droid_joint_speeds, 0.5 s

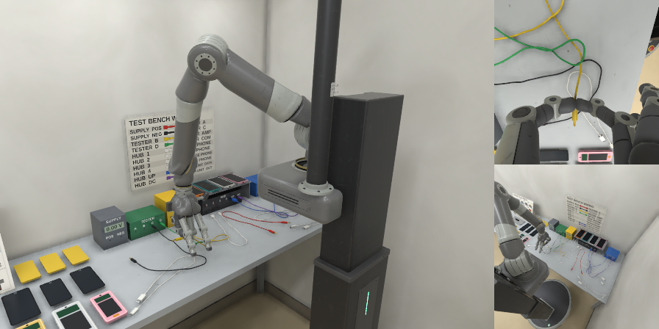R joints -60 51 -28 120 -109 -29 -7, 418 262 94, -1 3 -100, -100 6 1, 0, tips 0 -13 158, 30 113 166, 0 7 160, -30 113 166. Torso joints 877. Base. Camera -559 854 721, 71 -64 -30, -67 -74 1

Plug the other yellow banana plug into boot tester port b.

[-0.07, 0.28, -0.28, -0.40, 0.06, -0.30, 1.49, 1.00, 0.000, 0.000, 0.000, 0.000, 0.000, 0.000, 0.000, 0.000, 0.000, 0.000, 0.000, 0.000, 0.000, 0.000, 0.000, 0.000]
